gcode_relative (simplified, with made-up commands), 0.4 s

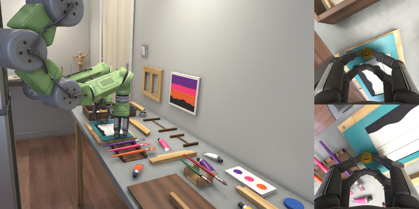R 348 -40 35, 0 0 -100, 48 88 0, 19, tips 18 -17 146, 18 18 145, -18 5 141, -18 -5 141. L 323 169 35, 0 0 -100, 91 -41 0, 19, tips 20 17 146, 18 -18 146, -18 -5 141, -18 5 141. Base. Camera 4 -924 419, 49 84 -25, 87 -49 7

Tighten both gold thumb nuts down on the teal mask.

T1 G91 G1 X-2.3 Y-2.8 Z0.3 A0.0 B0.0 C-10.4 S4.8
T2 G91 G1 X-3.2 Y1.9 Z0.2 A0.0 B0.1 C-10.5 S4.6
